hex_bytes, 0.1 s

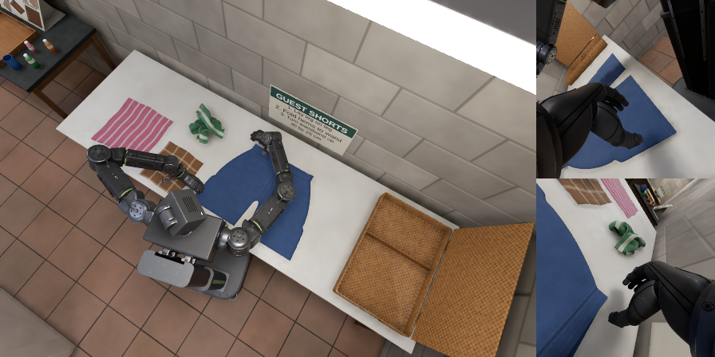R -12 1461 745, 9 99 14, -84 0 54, 52, tips 13 7 104, 17 71 105, 4 73 105, -10 73 102, -24 74 91. L -344 1451 466, 0 100 0, -85 0 53, 53, tips 12 -7 105, 18 -72 105, 4 -72 105, -10 -73 102, -23 -74 91. Base. Camera 1583, 3 94 34, 100 -3 0

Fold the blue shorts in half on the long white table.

7FA8048428008008005CD7FE8118008008008008008008008017ED8008007F38008197F084C80080080056C8008008008008008008008008008008008007FF80E800800800800
